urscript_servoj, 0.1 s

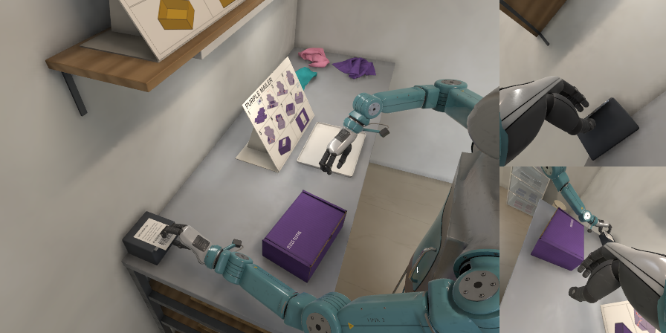R joints 65 66 -62 118 89 -54 -20, 449 -205 917, 2 6 -100, 44 89 7, 34, tips 15 22 124, 21 71 125, 4 70 126. L joints 50 12 -34 43 -105 -28 137, 771 247 862, 86 9 -50, -50 -5 -87, 27, tips 15 -25 124, 21 -67 125, 4 -68 125. Torso joints 271. Base. Camera 279 606 1667, 38 -62 -68, -86 -50 -2
servoj([1.1332, 1.1511, -1.0874, 2.0532, 1.5616, -0.9361, -0.3416]) # right
rq_move(165) # right
set_thumb([0.015, 0.022, 0.124]) # right
set_index([0.021, 0.071, 0.125]) # right
set_middle([0.004, 0.070, 0.126]) # right
servoj([0.8682, 0.2027, -0.5959, 0.7461, -1.8355, -0.4965, 2.3880]) # left
rq_move(184) # left
set_thumb([0.015, -0.025, 0.124]) # left
set_index([0.021, -0.067, 0.125]) # left
set_middle([0.004, -0.068, 0.125]) # left
set_torso([0.271])
set_base([0.000, 0.000, 0.0000])

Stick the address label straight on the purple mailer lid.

rq_move(180) # right
set_thumb([0.015, 0.025, 0.124]) # right
set_index([0.021, 0.068, 0.125]) # right
set_middle([0.004, 0.069, 0.126]) # right
servoj([0.8677, 0.2026, -0.5954, 0.7466, -1.8350, -0.4961, 2.3869]) # left
rq_move(205) # left
set_thumb([0.015, -0.030, 0.124]) # left
set_index([0.021, -0.062, 0.125]) # left
set_middle([0.004, -0.064, 0.125]) # left
set_base([0.000, 0.000, 0.0003])
